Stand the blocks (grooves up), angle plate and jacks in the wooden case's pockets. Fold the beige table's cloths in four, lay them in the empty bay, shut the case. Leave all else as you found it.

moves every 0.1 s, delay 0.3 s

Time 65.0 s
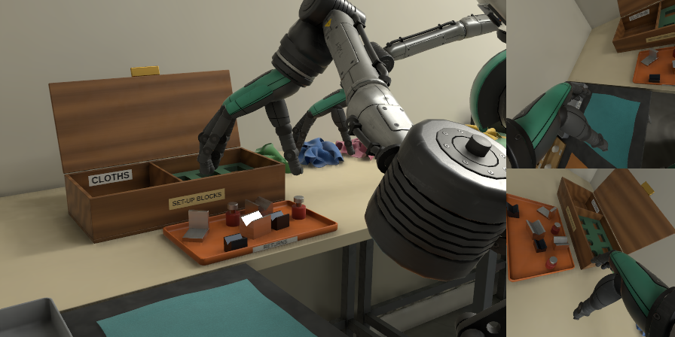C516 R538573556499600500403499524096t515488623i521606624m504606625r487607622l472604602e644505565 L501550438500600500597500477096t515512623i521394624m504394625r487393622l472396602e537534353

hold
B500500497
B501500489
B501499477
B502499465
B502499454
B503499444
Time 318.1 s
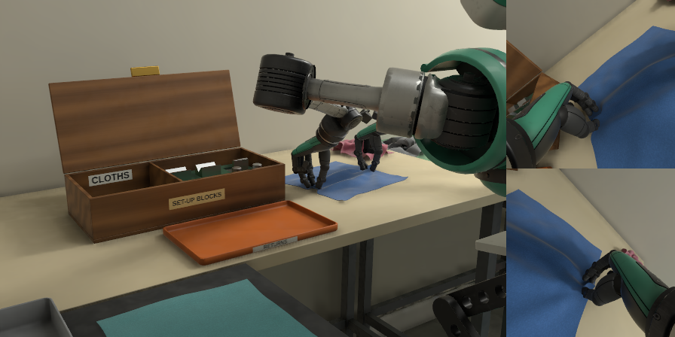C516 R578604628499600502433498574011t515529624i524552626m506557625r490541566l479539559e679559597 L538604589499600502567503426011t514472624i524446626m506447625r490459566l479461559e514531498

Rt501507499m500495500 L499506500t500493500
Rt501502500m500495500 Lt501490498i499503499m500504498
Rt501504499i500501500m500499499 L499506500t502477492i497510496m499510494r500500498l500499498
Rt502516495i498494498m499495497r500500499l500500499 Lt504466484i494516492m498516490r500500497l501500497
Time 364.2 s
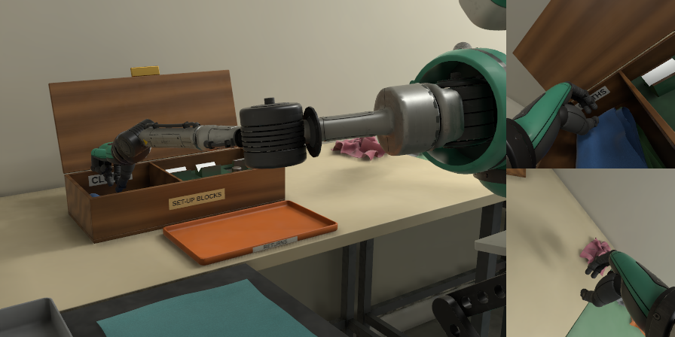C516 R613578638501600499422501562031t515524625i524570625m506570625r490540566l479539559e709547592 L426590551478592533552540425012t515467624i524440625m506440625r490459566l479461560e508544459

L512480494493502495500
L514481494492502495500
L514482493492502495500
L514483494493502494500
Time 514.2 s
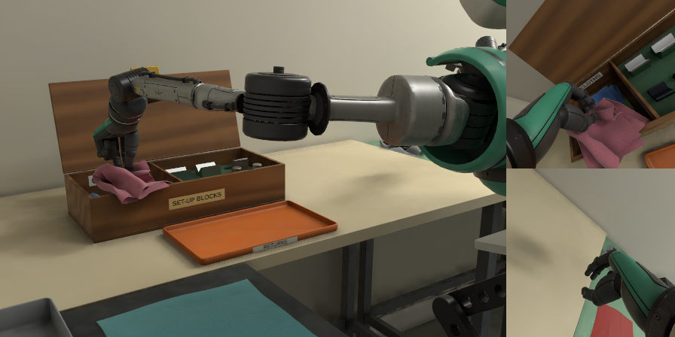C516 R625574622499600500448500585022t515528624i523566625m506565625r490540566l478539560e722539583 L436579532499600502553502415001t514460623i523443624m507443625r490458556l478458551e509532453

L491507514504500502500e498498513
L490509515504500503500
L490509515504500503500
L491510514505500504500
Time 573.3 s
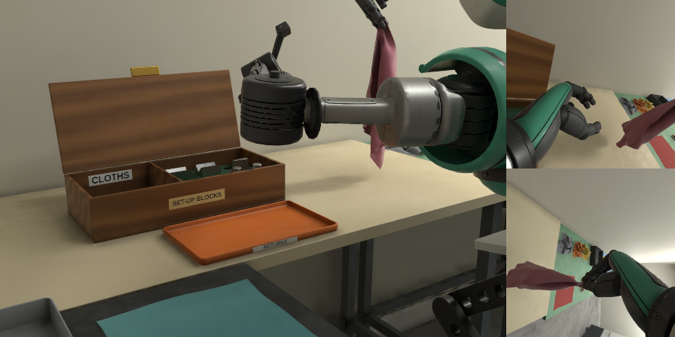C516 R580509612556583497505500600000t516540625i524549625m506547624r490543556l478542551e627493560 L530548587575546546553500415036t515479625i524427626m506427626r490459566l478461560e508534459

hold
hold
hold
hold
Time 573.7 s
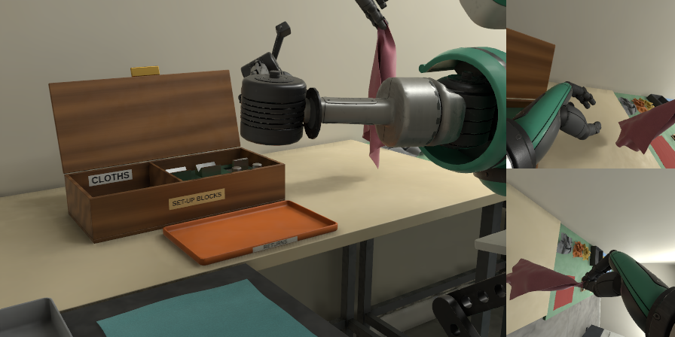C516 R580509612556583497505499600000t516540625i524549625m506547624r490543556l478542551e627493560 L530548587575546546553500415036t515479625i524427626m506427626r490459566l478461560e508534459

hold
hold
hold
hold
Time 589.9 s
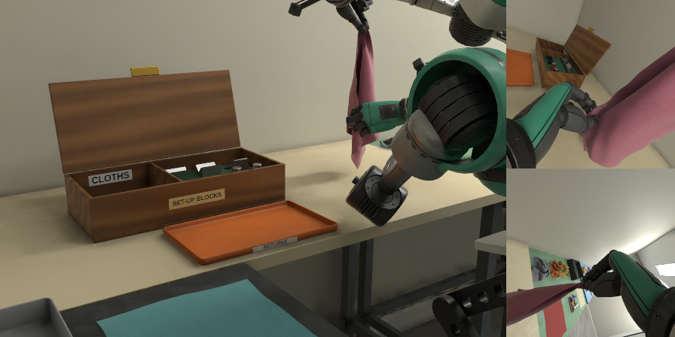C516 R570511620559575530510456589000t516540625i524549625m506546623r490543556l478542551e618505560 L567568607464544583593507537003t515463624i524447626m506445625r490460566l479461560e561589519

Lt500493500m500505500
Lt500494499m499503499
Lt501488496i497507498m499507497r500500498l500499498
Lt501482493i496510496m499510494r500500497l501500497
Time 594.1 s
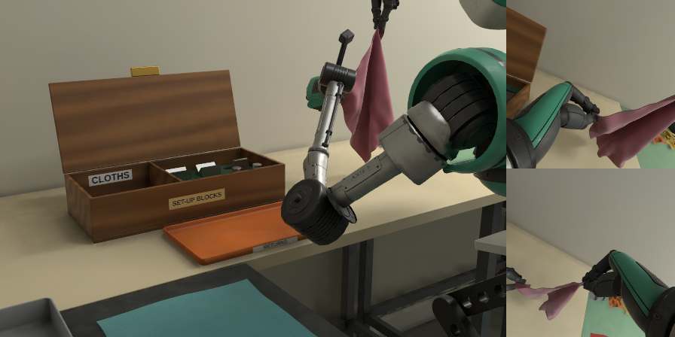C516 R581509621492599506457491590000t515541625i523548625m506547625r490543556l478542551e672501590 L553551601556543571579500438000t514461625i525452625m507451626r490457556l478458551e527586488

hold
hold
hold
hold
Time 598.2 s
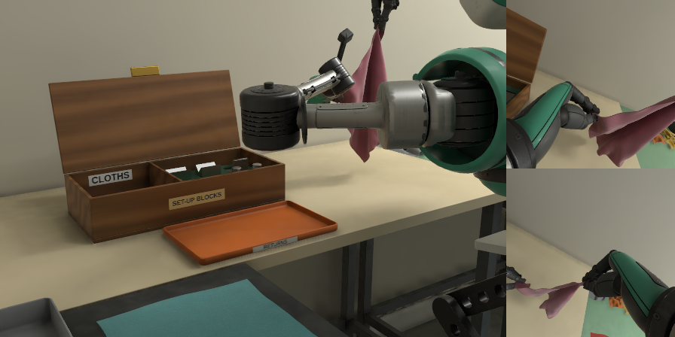C516 R581509621492599506457491590000t515540625i523548625m506547625r490543556l478542551e672501590 L553552601556544570578499438000t514461625i525452625m507451626r490457556l478458551e508541476

R504502499499499500500 L498496496496502503500
R506503499 L497493495494503505500
R508505499498498501500 L496490493492504507500
R509506498498498501500 L495489491490504509500
R509507498497498501500 L496488490489505510500
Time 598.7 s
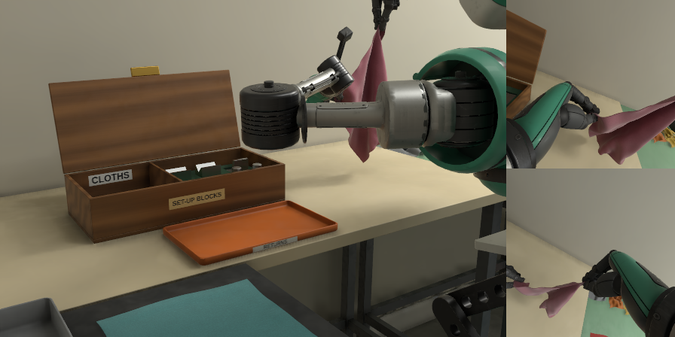C516 R582509621492600506457491590000t515541625i523548625m506547625r490543556l478542551e673501590 L552551600556546569578499437000t514461625i525452625m507451626r490457556l478458551e507539475

R509508497498498500500 L496487491489506511500
R509509497498497500500 L496487491489506511500
R508509497498498500500 L497487491489505511500
R508510497497498500500 L497487492489505511500e503482507
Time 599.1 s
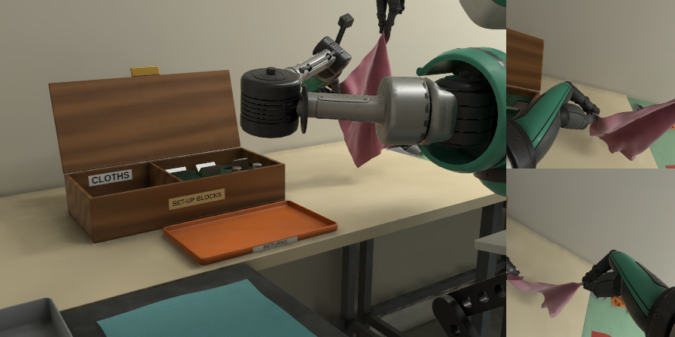C516 R585512620491600503455493589000t515541625i523548625m506548625r490543556l478542551e677503592 L550548597554561559574500433000t514461625i525452625m507451626r490457556l478458551e508534475

R507511496498498500500 L498487492489505511500
R507512496498498500500 L499487492490505511500
R506511496498498501500 L499487492490505511500
R506512496 L499488493490506511500
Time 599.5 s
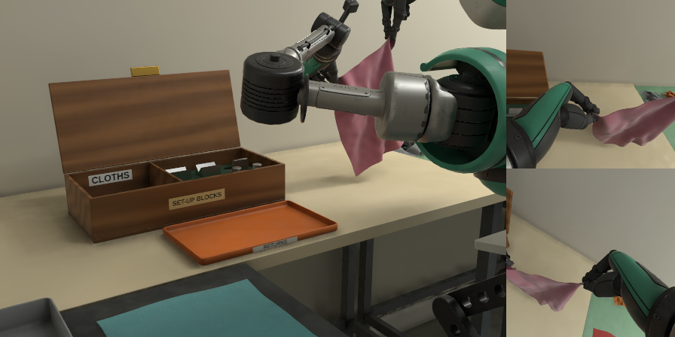C516 R588516619491600500452496588000t515541625i523548625m506548625r490543556l478542551e681506593 L549544593547576545569500427000t514461625i525452625m507451626r490457556l478458551e508528477

R506513495498499500500 L499488493490506512500
R505513495498499500500e510504500 L501489493491505512500
R505513495 L501489493491505512500
R505513495499499500500 L501489494491505512500
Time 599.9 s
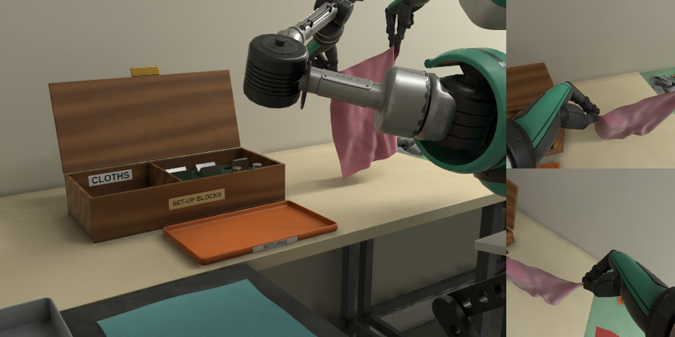C516 R591521618490599497450497586000t515541625i523548625m506548625r490543556l478542551e686510594 L547539589537588530563500423000t514461625i525453625m507451626r490457556l478458551e510522480

R505515494 L502489494491505513500
R503513495499499500500 L502491495493505511500
R502510496 L501493496494504509500
R501507497 L500495497496502506500
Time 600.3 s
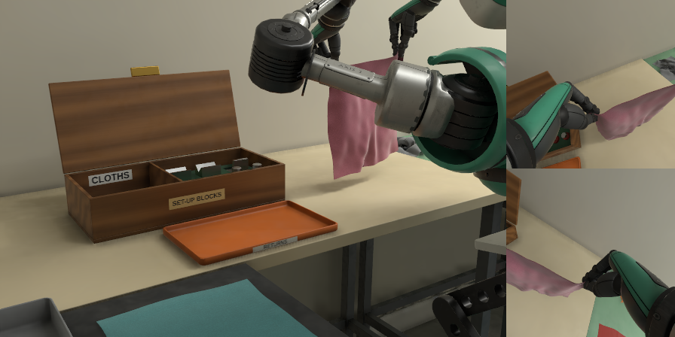C516 R593526615490599495449499586000t515541625i523548625m506548625r490543556l478542551e689512594 L547535586523596516558500418000t514461625i525453625m507451626r490457556l478458551e512517485

R501504498 L501496498498501504500
R501502499 L501498499499501502500
hold
hold
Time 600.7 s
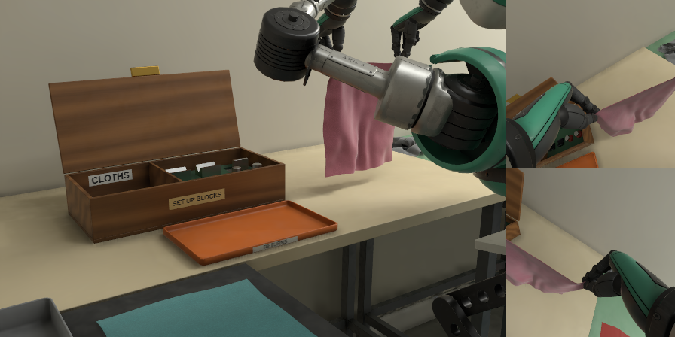C516 R593531614490599495448499585000t515541625i523548625m506548625r490543556l478542551e691514594 L547532584511599506553500415000t514461625i525453625m507451626r490457556l478458551e515513488

hold
hold
hold
hold
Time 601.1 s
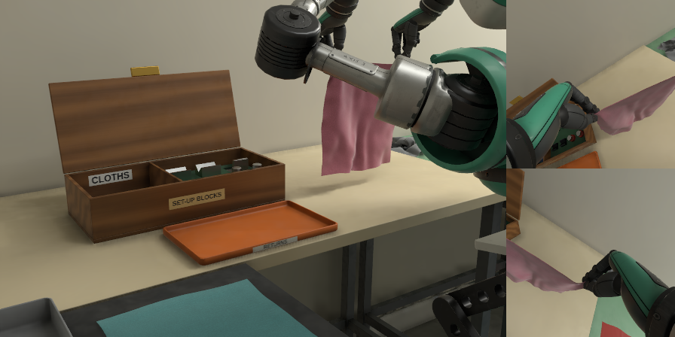C516 R594531614490599494448500585000t515541625i523548625m506548625r490543556l478542551e692514594 L547532583509599505552500415000t514461625i525453625m507451626r490457556l478458551e515512489

hold
hold
hold
hold
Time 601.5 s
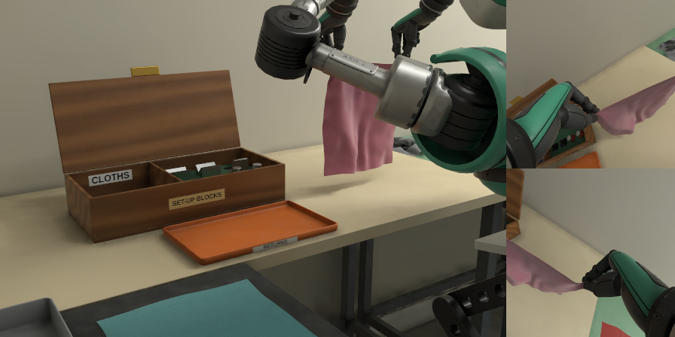C516 R594531614490599494448500585000t515541625i523548625m506548625r490543556l478542551e692514594 L547532583509599505552500415000t514461625i525453625m507451626r490457556l478458551e515512489

hold
hold
hold
hold
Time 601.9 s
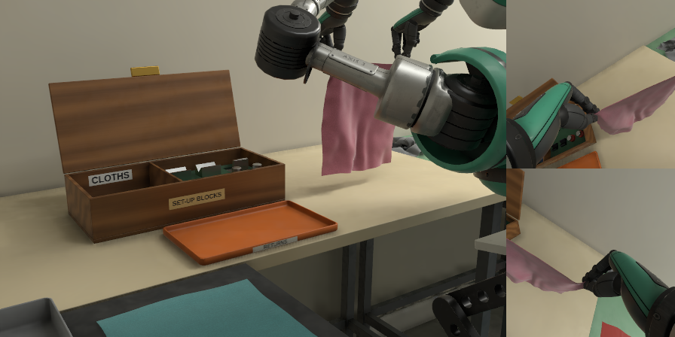C516 R594531614490599494448500585000t515541625i523548625m506548625r490543556l478542551e692514594 L547532583509599505552500415000t514461625i525453625m507451626r490457556l478458551e515512489

hold
hold
hold
hold
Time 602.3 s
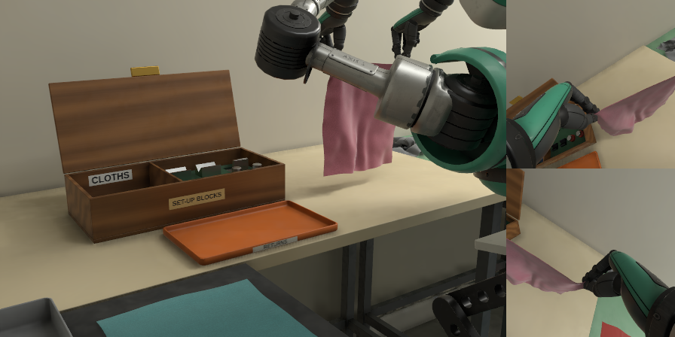C516 R594531614490599494448500585000t515541625i523548625m506548625r490543556l478542551e692514594 L547532583509599505553500415000t514461625i525453625m507451626r490457556l478458551e515512489

hold
hold
hold
hold
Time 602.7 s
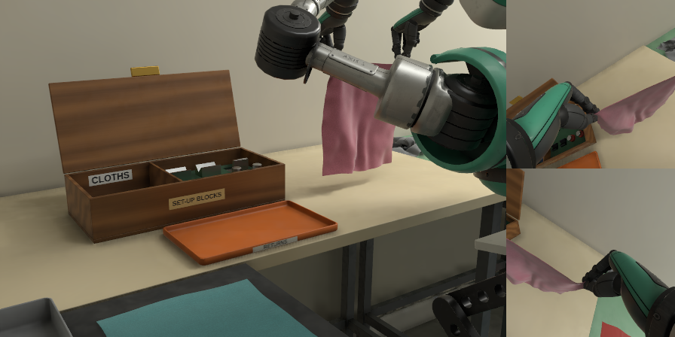C516 R594531614490599494448500585000t515541625i523548625m506548625r490543556l478542551e692514594 L547532583509599505553500415000t514461625i525453625m507451626r490457556l478458551e515512489

R501501499 L500501499
R502503497 L501503498
R504506495 L502506495
R505509494 L503509493
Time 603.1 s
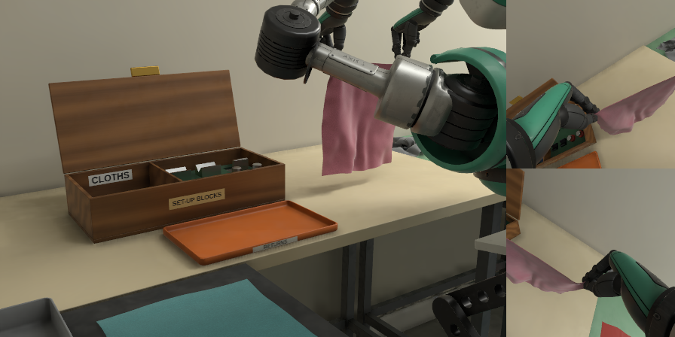C516 R594531614490599494448500585000t515541625i523548625m506548625r490543556l478542551e692514594 L547532583509599505552500415000t514461625i525453625m507451626r490457556l478458551e515512489

R505512496 L503513494
R504514499 L501515497e497503493
R499515505 L497516503
R495516510e500503501 L494516509
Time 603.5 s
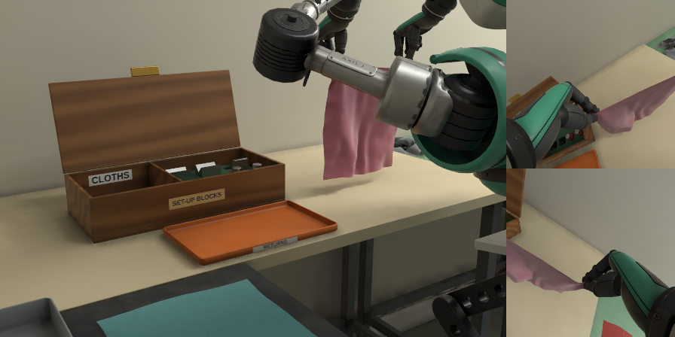C516 R595534612490599495448499585000t515541625i523548625m506548625r490543556l478542551e694515594 L548535582509599506553500415000t514461625i525453625m507451626r490457556l478458551e514513488

R492515514 L492515513
R491515515 L491515514
R491515515 L490515514
R491514515 L490515515
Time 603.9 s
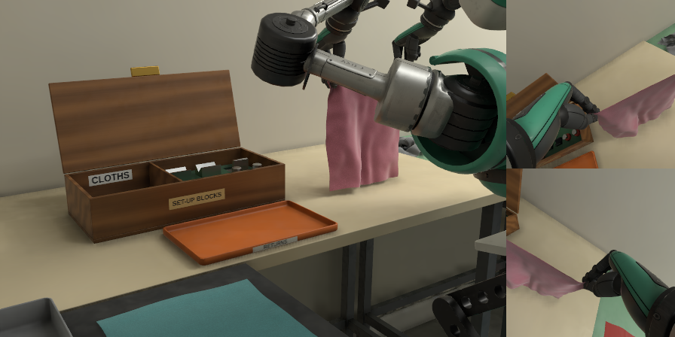C516 R594541614490599494448500585000t515541625i523548625m506548625r490543556l478542551e695518594 L547541583509599505552500415000t514461625i525453625m507451626r490457556l478458551e513515487

R491514515 L490515515
R491514515 L491514516
R491514515 L491514515
R491514515 L490514515
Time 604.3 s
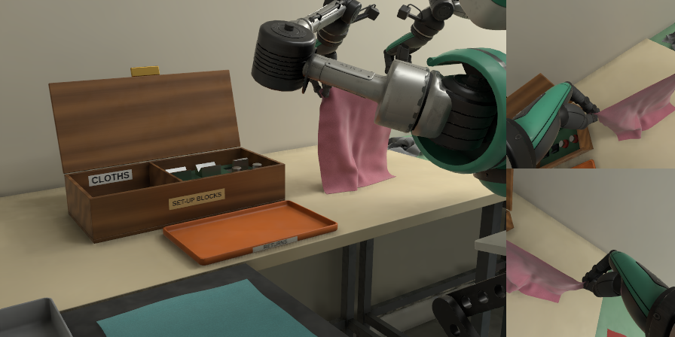C516 R591546620490599494448500585000t515541625i523548625m506548625r490543556l478542551e692519596 L543548589510599505552499415000t514461625i525453625m507451626r490457556l478458551e513518490

R491514515 L490514515
R491514515 L490514515
R491514514 L491514514
R491515514 L491515514
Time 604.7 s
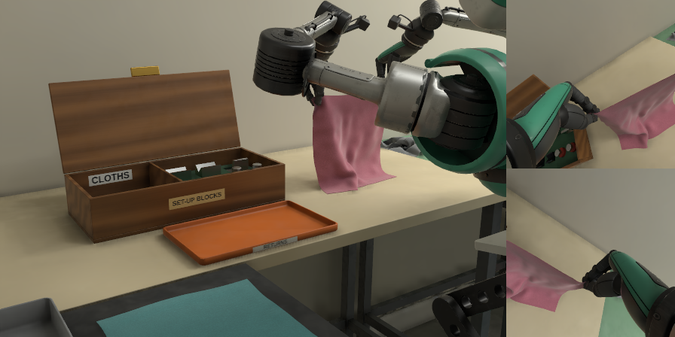C516 R587552627490599494448500585000t515541625i523548625m506548625r490543556l478542551e688522597 L539554596510599505552499415000t514461625i525453625m507451626r490457556l478458551e514520493

R491515514 L491515514e503503509
R491515515 L491516514
R492515515 L491515514
R492516514e492503501 L491515514
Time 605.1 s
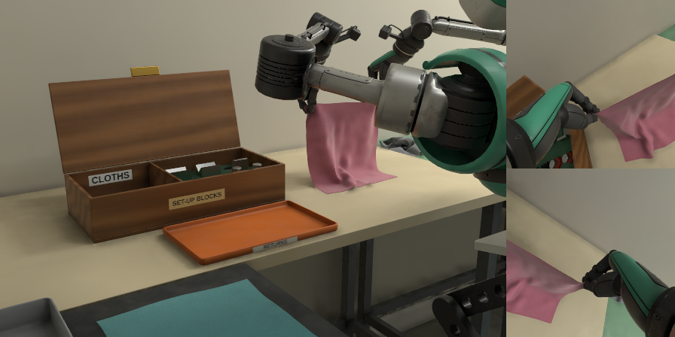C516 R583558632490599494448500585000t515541625i523548625m506548625r490543556l478542551e685524598 L535559602510599505552499415000t514461625i525453625m507451626r490457556l478458551e515523497

R492515514 L491515514
R491514514 L491515514
R491516514 L491516514
R491515514 L491515514
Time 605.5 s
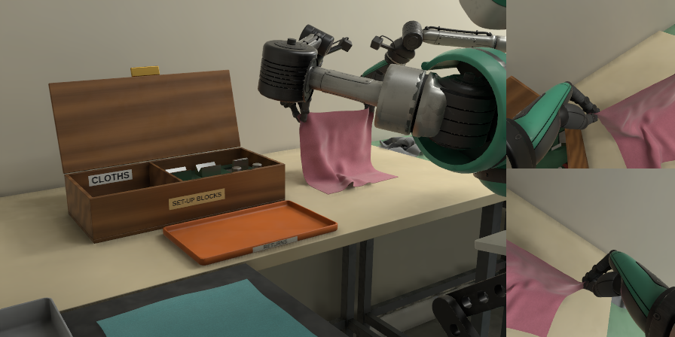C516 R580565638490599494448500585000t515541625i523548625m506548625r490543556l478542551e681526599 L532566608510599505552499415000t514461625i525453625m507451626r490457556l478458551e516525501

R493513512 L492513512
R495510509 L494510509
R497506506500500501500 L496506506
R498503504 L498504503
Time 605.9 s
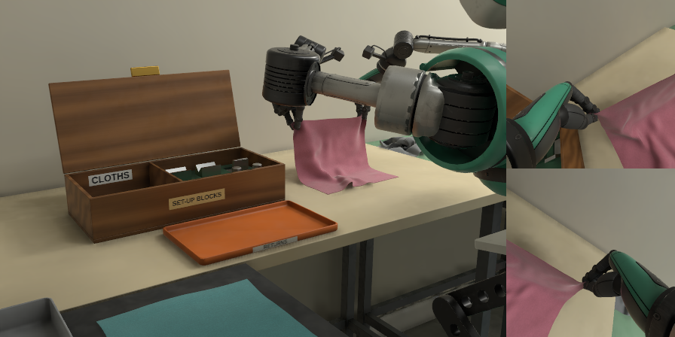C516 R576571644490599494448500585000t515541625i523548625m506548625r490543556l478542551e676529600 L528572613510599505552499415000t514461625i525453625m507451626r490457556l478458551e518528505

R499501502
hold
L500499500
hold
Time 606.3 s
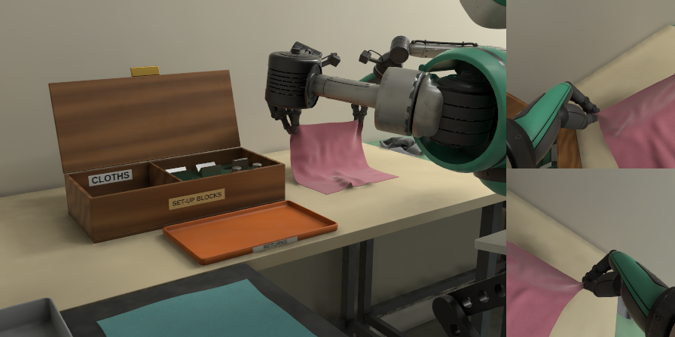C516 R575574647490599494448500585000t515541625i523548625m506548625r490543556l478542551e673530600 L527575616510599505552499415000t514461625i525453625m507451626r490457556l478458551e519530507

hold
R501500498 L501500498
R501502496501500500500 L501502496501499501500
R502505493 L502504493
R503507490502500501500 L504506490502500501500
R505509486503500502500 L507508485503500501500
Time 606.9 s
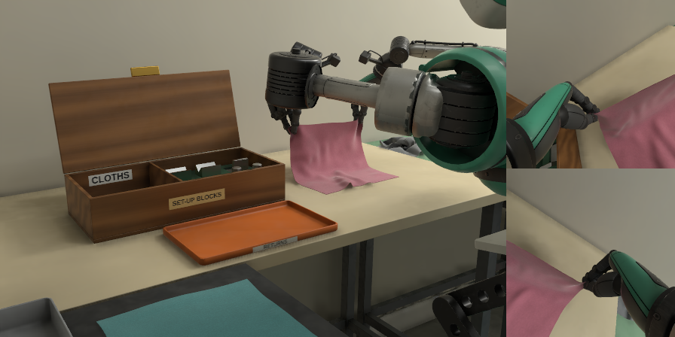C516 R575574646490599494448500585000t515541625i523548625m506548625r490543556l478542551e673530600 L527575616510599505552499415000t514461625i525453625m507451626r490457556l478458551e519530507

R507510482503500503500 L509509481503500502500
R509509479503500503500e519501499 L510508479503500502500e490500480
R510508479504499502500 L510507479504500503500e491498480
R510508479504500502500 L509508479504500503500
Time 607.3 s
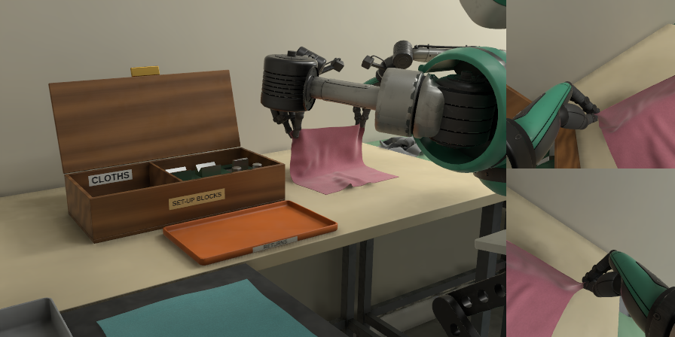C516 R576576643489599497448496585000t515541625i523548625m506548625r490543556l478542551e677531600 L528577612508599508553503415000t514461625i525453625m507451626r490457556l478458551e516531503

R510509480503500502500 L509509480503500502500
R510510480503500502500 L510511480503500502500
R510511481503500502500 L510512481503501502500
R509512481504500502500 L510513482503501502500
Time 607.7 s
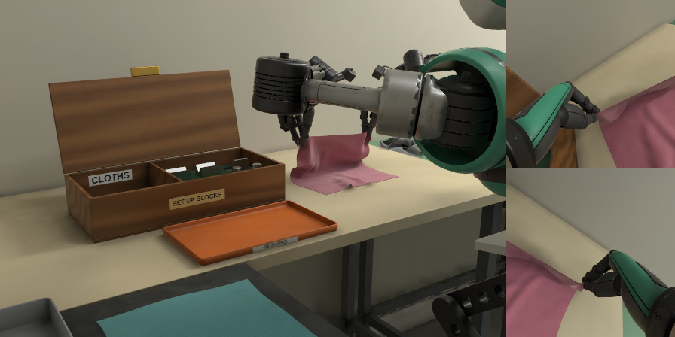C516 R579580635485599503448490585000t515541625i523548625m506548625r490543556l478542551e684532600 L532580604504599514553510416000t514461625i525453625m507451626r490457556l478458551e512531495

R509513483504500502500 L509513482504500502500
R509514483504500502500 L509514483504500502500
R510516483503500503500 L510515484504500503500
R510516484504500503500e511506497 L510516484503500503500
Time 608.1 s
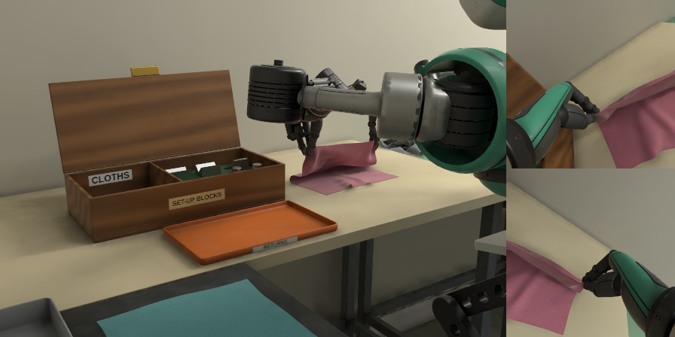C516 R583584627482598507449484584000t515541625i523548625m506548625r490543556l478542551e690535599 L536585596502598519552515416000t514461625i525453625m507451626r490457556l478458551e510534489

R509516485504500502500 L509517484503500503500
R508516486504499502500 L508518485503500502500
R507518487503500502500 L507518487504500502500e499508494
R507516489503500502500 L506516489503500502500
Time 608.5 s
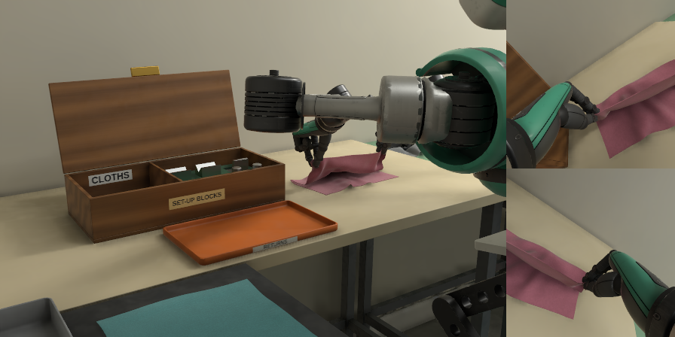C516 R587591621478597513449478583000t515540625i523548625m506548625r490543556l478542551e695538598 L539591590498597524551522417000t514461625i525453625m507451626r490457556l478458551e509537484

R506513492 L505513492502500502500
R504509494501500501500 L504509494501500501500
R502505497501500501500 L502506496
R501502498
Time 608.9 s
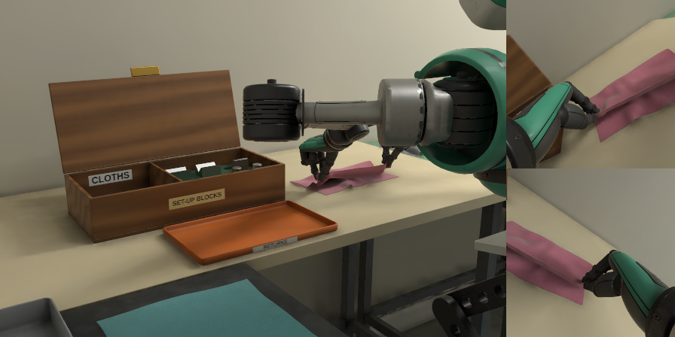C516 R589597616476595518450472582000t515540625i523548625m506548625r490543556l478542551e698542597 L542598585495596529551527418000t514461625i525453625m507451626r490457556l478458551e508541482

hold
hold
hold
hold
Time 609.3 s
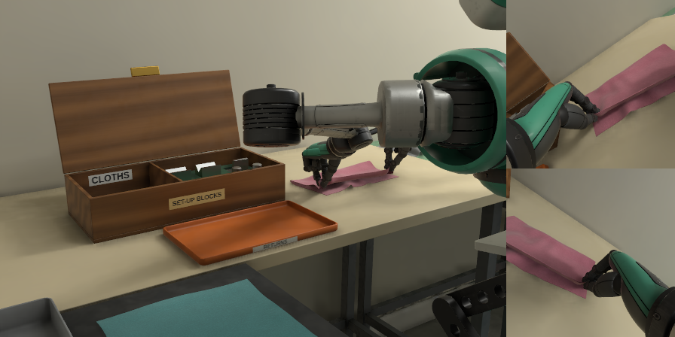C516 R590600614474595519450470581000t515540625i523548625m506548625r490543556l478542551e699543596 L543601583494595530550529419000t514461625i525453625m507451626r490457556l478458551e508542481

L501500499
R500500500500500499500
R500501499499500498500 L502501497498500500500
R500501499498500497500 L503501496497500500500i496507497
Rt501512495i499497498m500500498r500499502l500499501 L503500496t502487495i498502499m499503497r500501502l500501501
Rt501498498i500508500m500510500r500498506l501499503 L502500498499500500500t502500498i501491501m499492499r501503506l501502506
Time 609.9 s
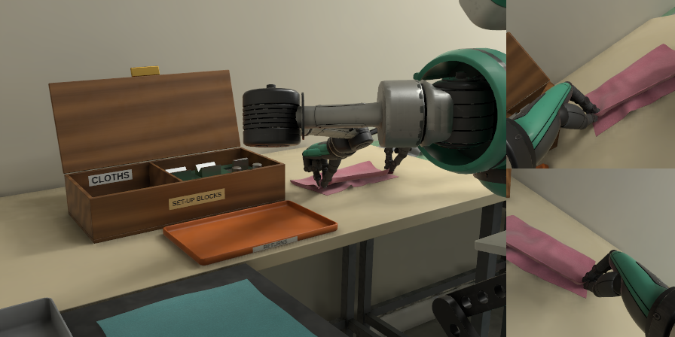C516 R591600614475595519450471581000t515540625i523548625m506548625r490543556l478542551e699543596 L543601583494595530550529418000t514461625i525453625m507451626r490457556l478458551e508542481

Rt500489499i501515501m500517501l501498507 Lt502510499i500483501m500484500r500502509l501502505
Rt500487499i501517500m500516501l500498504 Lt501512499i499488499m499484500r500501507l501501507
Rt500488501i500513500r500500502l500499502 Li499487499r500500504
Rt500495500i499505499m500503500r500500502l500500502 Lt500504500i500495500m499497500r500500502l500501502
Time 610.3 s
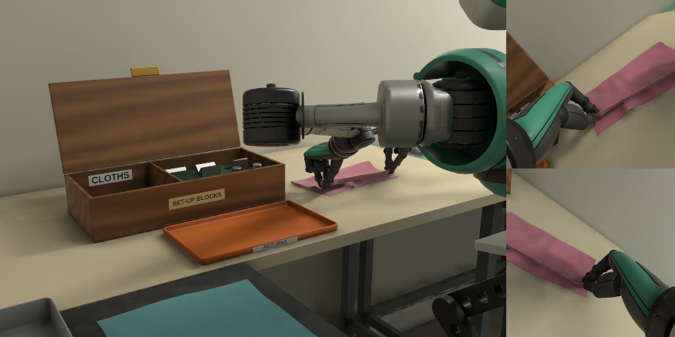C516 R591600614477596517449473582000t515540625i524550626m506551624r490541558l478541552e698543597 L544601582494596527550526418000t514461625i524450626m507449625r490458558l478460552e508542481

Rr500500502 Ll500500501
Rt500501500i500499500r500500502 Lm500501500
Rr500500502l500500501
Rr500500502
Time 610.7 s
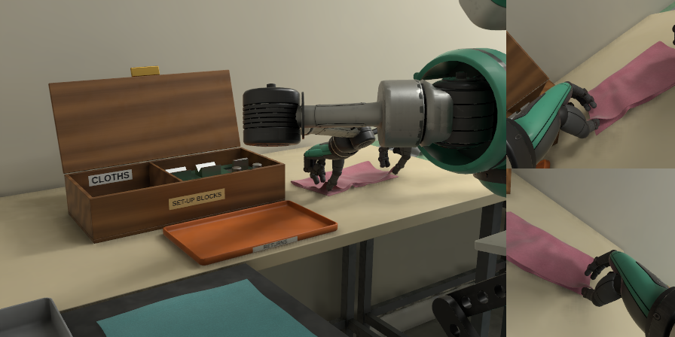C516 R591600614477596517449473582024t515527624i524566625m506566625r490540563l478540557e698543597 L544601582494596527551526418023t515472624i524435625m506434625r490459565l479461559e508542481

hold
R501500499500501499500l501500501 L501499499499500499500
L501499498
R501500499499500499500 L502499497498500499500
R501500498498500499500 L503500495496500498500
R502499497498500499500 L504499493495500497500
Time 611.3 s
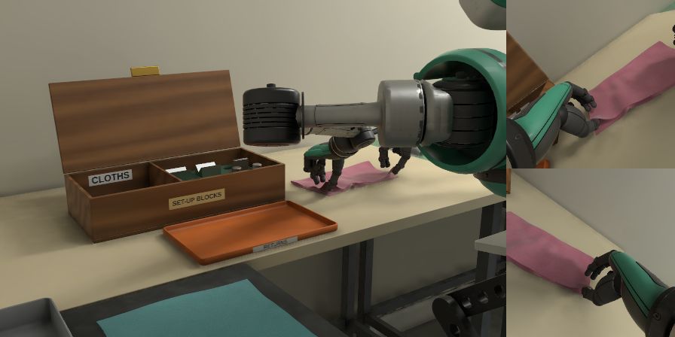C516 R591600614478596517450474582022t515528624i524565625m506566625r490540566l478540559e698543597 L544601582495596526551525418022t515472624i524435625m506435625r490459566l478461560e508542481

R502499496497500499500 L505499491494500496500
R502499496497500498500 L507495489494500496500
R502500496496500498500 L508488487495500497500
R503500496497500498500 L507481489497500498500e499488494
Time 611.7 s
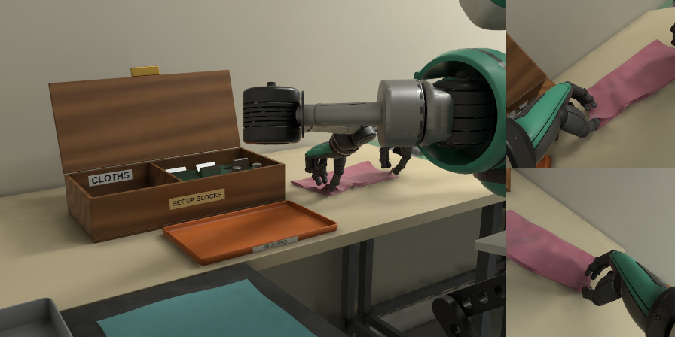C516 R591600613479597515449476583022t515528624i524565625m506566625r490540566l479540560e697543597 L546601580497598522551520417022t515472624i524435625m506435625r490459566l478461560e508541481

R503500496497500498500 L505477494497501499500
R503499495497500498500 L504479500497503499500
R503498494497500498500 L503485504498506500500
R504496494 L502490506499508500500
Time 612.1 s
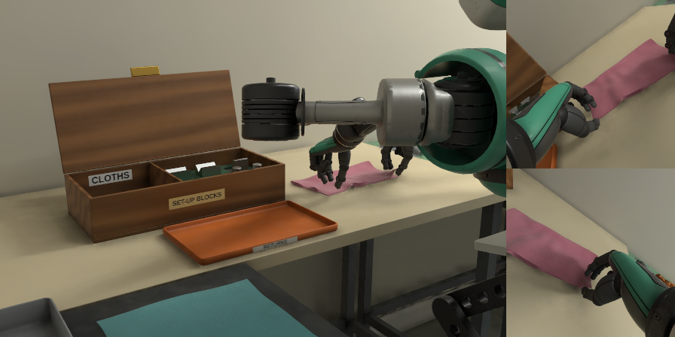C516 R592601612482598511449481584022t515528624i524565625m506566625r490540566l479540560e698542597 L548597575501599516552513416022t515472624i524435625m506435625r490459566l478461560e508539479

R504494493 L502493506499509501500
R504493493 L502494506499510501500
R504492494499500499500 L503494507499510501500
R503491496e502491500 L503495507499510501500t500506500i500494500m500494500
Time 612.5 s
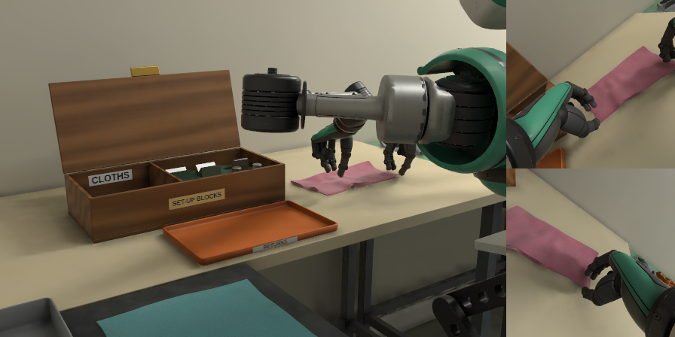C516 R594600609484598507449485584022t515528624i524565625m506566625r490540566l479540560e698541596 L550591576503599513546510412022t515472624i524435625m506435625r490459566l478461560e508535479

R501489498498500499500e501491500 L503495507499510501500t500511500i500489500m500489500
R501488499 L503495507499510501500
R501488500499500499500 L503493507499510501500
R503489500499500499500 L503495506499509501500
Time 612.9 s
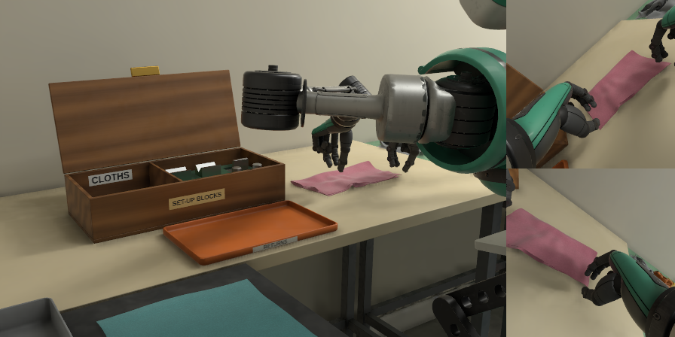C516 R595597607485599507449486585022t515528624i524565625m506566625r490540566l479540560e700539596 L551589578503599510533509406024t515473624i524434625m506434625r490459566l478461560e508534480

R503490501499500499500 L503494506499509501500
R504490502499500498500 L503495506499510501500e501493503
R506491503 L504495507499510501500e501493504
R507491503500500498500 L503495507499510501500
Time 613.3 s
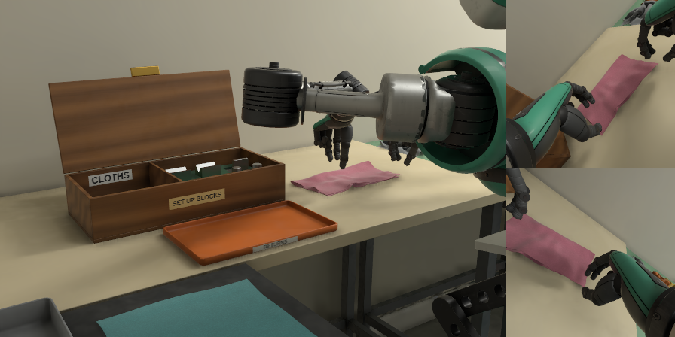C516 R596592607486599505448488585022t515528624i524565625m506566625r490540566l479540560e700537596 L552587581502600508520508402043t515482624i524424625m506424625r490459566l478461560e508533481

R508493503 L503495507499510501500
R508492504500500498500 L503494507499510501500
R508492504500500498500 L503496507499509501500
R506493503 L503497505500507501500
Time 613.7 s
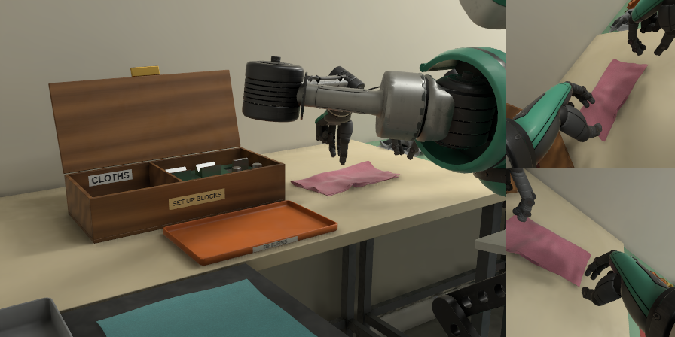C516 R598589608488599504448490585022t515528624i524565625m506566625r490540566l479540560e702536595 L553585583502600506506506400044t515483624i524424625m506424625r490459566l478461560e509531483

R503497501
hold
hold
hold
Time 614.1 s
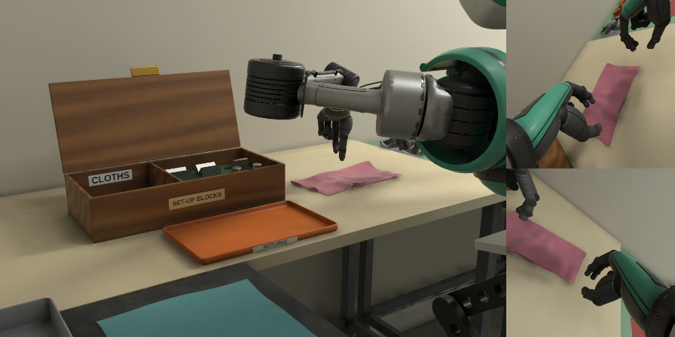C516 R601586609490599504448491585022t515528624i524565625m506566625r490540566l479540560e705535594 L554583586501600505494505400044t515483624i524424625m506424625r490459566l478461560e509530485

R503497502500500499500 L501500503500504500500
R506494504500500498500 L502500506500508500500
R508492505500500498500 L503501508499510500500
R509492504500500498500 L503501508499510500500
R509492504500500498500 L503501508500510501500
